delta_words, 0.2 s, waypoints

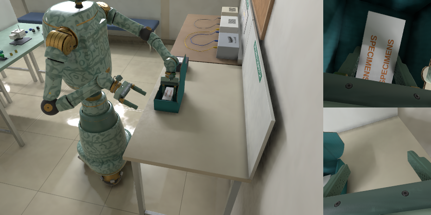R -124 720 947, 88 40 -27, -30 0 -95, 110. L 30 881 1198, -9 91 -39, -97 0 23, 57. Base. Camera 919, -1 63 78, 100 2 0

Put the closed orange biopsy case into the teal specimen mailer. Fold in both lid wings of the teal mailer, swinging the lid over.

R right 0 L right 0 tipaway 0 open 15 B500500500
